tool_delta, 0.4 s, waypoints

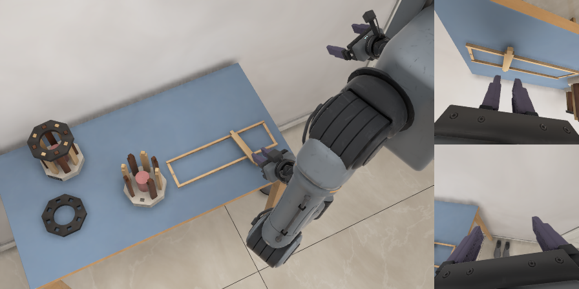R 396 1206 950, -44 63 65, 75 -15 65, 94. L 157 1403 662, -45 62 64, -82 -2 -57, 25. Base. Camera 1493, 2 90 45, 100 -2 0

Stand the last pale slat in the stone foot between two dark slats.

R500500500 L510498511500500497500 B500500500
